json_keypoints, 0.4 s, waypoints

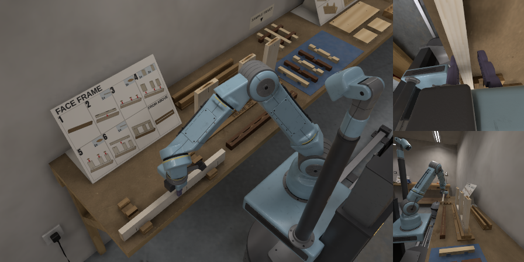R 298 429 49, 0 0 -100, 100 1 0, 32. Base. Camera -240 849 1158, 47 -44 -76, -69 -73 0
{"arm": {"points": [297.9, 428.7, 169.4, 272.1, 428.5, 49.3, 324.1, 429.0, 49.4]}, "base": [0.0, 0.0, 0.000]}

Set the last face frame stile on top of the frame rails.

{"arm": {"points": [298.2, 428.9, 169.6, 287.8, 428.7, 49.6, 308.6, 428.9, 49.6]}, "base": [0.0, 0.1, 0.000]}
